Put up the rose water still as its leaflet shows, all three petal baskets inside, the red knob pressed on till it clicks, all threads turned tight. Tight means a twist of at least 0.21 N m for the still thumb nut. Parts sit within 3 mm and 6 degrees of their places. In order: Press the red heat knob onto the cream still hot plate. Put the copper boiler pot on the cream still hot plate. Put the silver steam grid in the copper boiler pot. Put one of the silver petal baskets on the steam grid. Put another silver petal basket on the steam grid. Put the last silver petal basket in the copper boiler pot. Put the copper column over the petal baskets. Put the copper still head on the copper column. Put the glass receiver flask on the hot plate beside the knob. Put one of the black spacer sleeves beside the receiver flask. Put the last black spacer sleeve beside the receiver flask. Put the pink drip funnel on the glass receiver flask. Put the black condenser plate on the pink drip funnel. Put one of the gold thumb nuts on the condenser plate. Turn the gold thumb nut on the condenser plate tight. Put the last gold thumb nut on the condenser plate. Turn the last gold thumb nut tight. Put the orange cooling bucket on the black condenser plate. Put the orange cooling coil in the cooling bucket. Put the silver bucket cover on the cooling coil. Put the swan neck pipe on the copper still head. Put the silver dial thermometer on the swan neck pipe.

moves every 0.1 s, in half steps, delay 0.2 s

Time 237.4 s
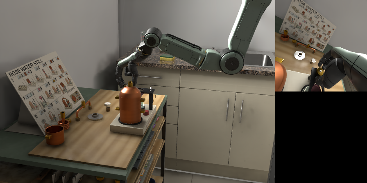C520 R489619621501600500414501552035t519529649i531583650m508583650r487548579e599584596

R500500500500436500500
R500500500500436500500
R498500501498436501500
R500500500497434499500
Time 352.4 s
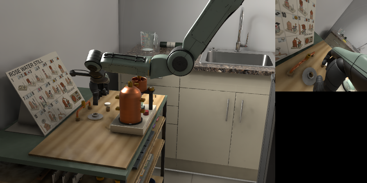C520 R455636609501600502505498600027t522524629i522589632m508553589r487548580e541574557

R497528499t500501500i500499500r500501500
R500516500t500501500i500498499
R500512500t500499500i500500501
R500510500t500499500
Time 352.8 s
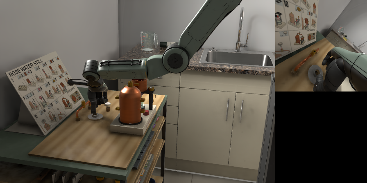C520 R453646609500600502508498600023t522527628i522586630m508553589r487548579e537571557

Ri500501500
R500502500500502500500
hold
hold
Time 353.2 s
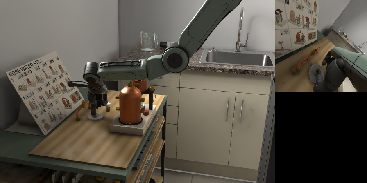C520 R453648609500600502508498600023t522527628i522586631m508553589r487549580e536571558

hold
R500508500
R500516500
R500522500
R500522500
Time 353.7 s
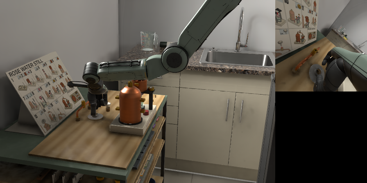C520 R453649609500600502509498600024t522527628i522586630m508553589r487549580e535571558

R500516500
R500510500
R500506500
hold
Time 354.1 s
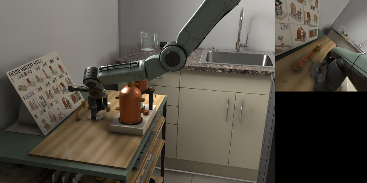C520 R453653609501600502509498600024t522527628i522586630m508553589r487549580e534570558

hold
Rt500501500i500499500
R500500500t500505500i500495500
hold
Ri500495500
Ri500495500
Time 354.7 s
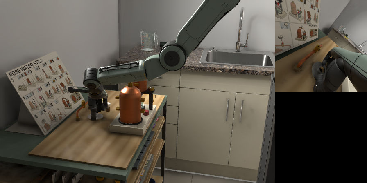C520 R453654609500600502509498600022t522528628i522585630m508553589r487549580e534570558

Rt500501500
Rt500502500i500495500
Rt500498500i500495500
Rt500499500i500499500
